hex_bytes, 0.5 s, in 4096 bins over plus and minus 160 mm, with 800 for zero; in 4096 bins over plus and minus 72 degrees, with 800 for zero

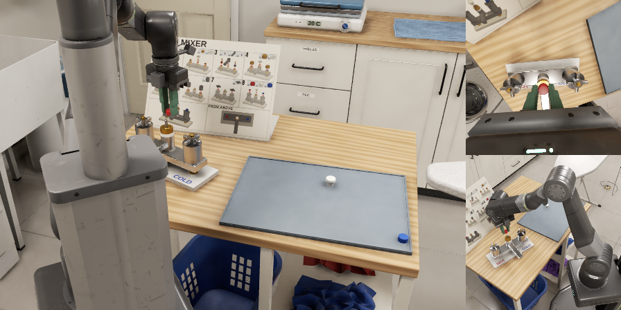R -173 561 1197, 0 100 -1, 81 -1 -59, 21. Base. Camera 737, 0 51 86, 100 0 0

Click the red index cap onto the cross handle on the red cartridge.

7433D48AC800800800E96800800800
